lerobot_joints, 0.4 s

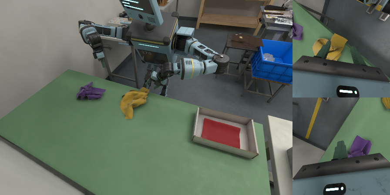R joints 151 58 -103 118 109 -91 -78, 438 -261 159, 1 3 -100, 68 73 3, 0. L joints 123 57 -95 127 102 -54 -100, 419 120 63, 1 -57 -82, -27 79 -56, 64. Torso joints 338. Base. Camera 1106 431 751, -60 -31 -73, -41 91 -5
{"right_j1.pos": 150.7, "right_j2.pos": 57.7, "right_j3.pos": -103.3, "right_j4.pos": 118.3, "right_j5.pos": 109.4, "right_j6.pos": -91.0, "right_j7.pos": -77.8, "right_grip.pos": 0, "left_j1.pos": 123.0, "left_j2.pos": 57.2, "left_j3.pos": -94.6, "left_j4.pos": 126.6, "left_j5.pos": 102.2, "left_j6.pos": -54.1, "left_j7.pos": -99.6, "left_grip.pos": 58, "t1.pos": 337.8, "forward.pos": 0.0, "left.pos": 0.0, "turn_left.pos": 0.0}

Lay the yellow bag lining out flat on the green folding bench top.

{"right_j1.pos": 151.4, "right_j2.pos": 56.7, "right_j3.pos": -103.7, "right_j4.pos": 117.4, "right_j5.pos": 109.0, "right_j6.pos": -93.2, "right_j7.pos": -75.9, "right_grip.pos": 1, "left_j1.pos": 115.6, "left_j2.pos": 62.3, "left_j3.pos": -93.2, "left_j4.pos": 127.8, "left_j5.pos": 103.8, "left_j6.pos": -47.7, "left_j7.pos": -122.7, "left_grip.pos": 58, "t1.pos": 337.8, "forward.pos": 0.0, "left.pos": 0.2, "turn_left.pos": 0.0}
